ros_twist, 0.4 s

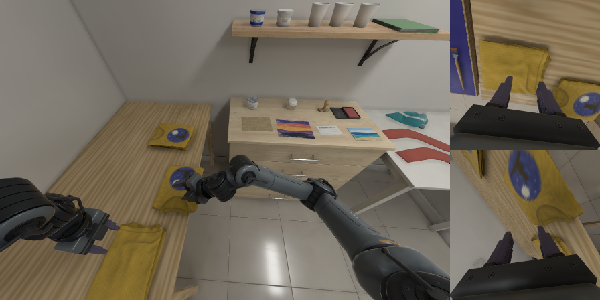R 526 -20 134, 57 54 -62, -63 -19 -75, 52. L 479 225 152, -2 1 -100, 80 -60 -3, 51. Base. Head -30 50. Camera 227 -39 671, 56 -32 -77, -50 -87 0

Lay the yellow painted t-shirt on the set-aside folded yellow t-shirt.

right_twist: {linear: {x: -0.006, y: 0.078, z: 0.005}, angular: {x: -0.13, y: 0.58, z: -0.38}}
right_gripper: {position: 0.052}
left_twist: {linear: {x: 0.057, y: 0.016, z: -0.023}, angular: {x: 0.04, y: 0.04, z: 0.08}}
left_gripper: {position: 0.051}
cmd_vel: {linear: {x: 0.000, y: 0.000}, angular: {z: 0.000}}
head: {pan: 0.00, tilt: 0.00}
